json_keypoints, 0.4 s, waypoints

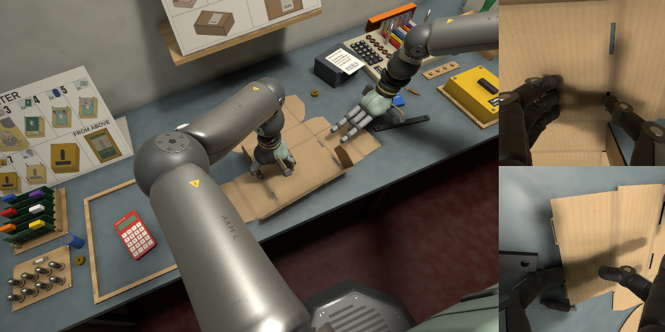R 594 -219 13, -3 33 -94, -11 94 33, 36, tips 0 -28 130, 23 100 131, 0 26 131, -23 100 132. L 576 92 20, 0 -1 -100, -1 100 -1, 55, tips 0 37 145, 23 -35 146, 0 -36 146, -23 -36 146. Base. Camera 179 243 763, 51 -11 -85, -38 -92 -11
{"right": {"points": [597.6, -258.2, 126.2, 596.6, -245.2, 3.6, 590.7, -192.3, 22.3], "thumb": [0.0, -28.0, 129.9], "index": [23.0, 100.0, 131.5], "middle": [0.0, 26.1, 131.1], "ring": [-23.0, 99.8, 131.6]}, "left": {"points": [576.1, 92.9, 140.2, 575.9, 129.9, 20.0, 576.3, 54.7, 20.4], "thumb": [0.0, 37.3, 144.5], "index": [23.0, -35.5, 146.3], "middle": [0.0, -35.6, 146.3], "ring": [-23.0, -35.5, 146.3]}, "base": [0.0, 0.0, 0.000]}

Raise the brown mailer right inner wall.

{"right": {"points": [601.0, -286.7, 123.5, 595.3, -230.3, 16.0, 591.6, -200.2, 38.7], "thumb": [0.0, -18.8, 126.2], "index": [23.0, 103.8, 127.7], "middle": [0.0, 25.6, 130.8], "ring": [-23.0, 103.9, 127.6]}, "left": {"points": [573.8, 94.2, 128.6, 573.2, 133.8, 8.9, 573.3, 57.0, 8.2], "thumb": [0.0, 37.3, 144.6], "index": [23.0, -36.6, 147.2], "middle": [0.0, -37.6, 146.7], "ring": [-23.0, -39.4, 147.6]}, "base": [0.0, -0.2, -0.001]}
